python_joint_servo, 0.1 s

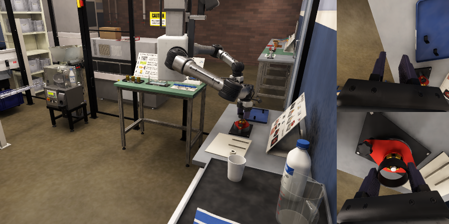R joints 71 30 -96 100 71 -78 44, 480 -100 111, 0 0 -100, 49 -87 0, 58. L joints 78 56 -96 117 76 -78 -62, 441 259 179, 0 -1 -100, 82 -58 1, 30. Torso joints 469. Camera 276 -1651 746, -17 91 -39, 98 19 1
right.servo_j([1.241, 0.521, -1.682, 1.746, 1.236, -1.358, 0.766])
right.gripper.move(0.058)
left.servo_j([1.354, 0.981, -1.678, 2.044, 1.328, -1.366, -1.091])
left.gripper.move(0.030)
torso.move(0.469)

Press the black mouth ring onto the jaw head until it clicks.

right.servo_j([1.216, 0.513, -1.702, 1.716, 1.209, -1.322, 0.758])
right.gripper.move(0.048)
left.servo_j([1.355, 0.981, -1.677, 2.044, 1.329, -1.367, -1.091])
torso.move(0.468)
